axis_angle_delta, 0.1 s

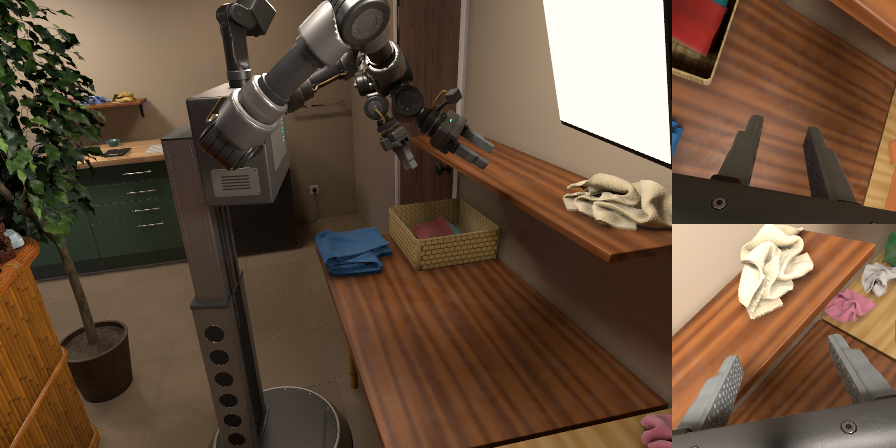R 632 -231 555, 81 -25 -54, -40 -90 -18, 74. L 516 145 431, 48 -16 -87, 29 -90 32, 36. Base. Camera 339 -1200 822, -5 92 -40, 100 2 -6

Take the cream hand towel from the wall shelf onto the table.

right position: 4.3 -1.4 1.0; rotation: -0.64 -0.51 0.58 6.9; gripper: 7.7
left position: 0.0 0.0 0.0
base: 0.0 0.0 0.0
